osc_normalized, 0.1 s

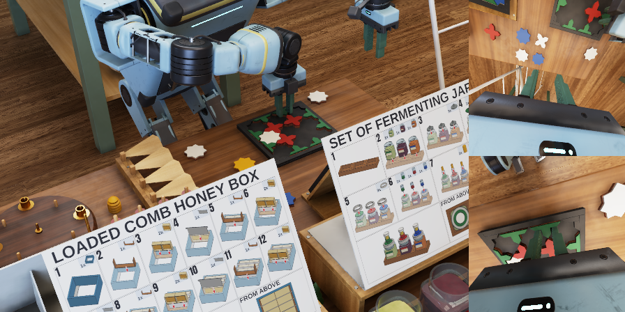R 378 56 26, 0 -1 -100, 15 99 -1, 21. L 563 193 240, 1 1 -100, -99 13 0, 34. Base. Camera 1609 -983 1132, -65 45 -62, 61 79 -6

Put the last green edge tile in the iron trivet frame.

[0.000, 0.000, 0.000, 0.000, 0.000, 0.000, 0.43, 0.000, 0.000, 0.000, 0.000, 0.000, 0.000, 0.38, 0.000, 0.000, 0.000]
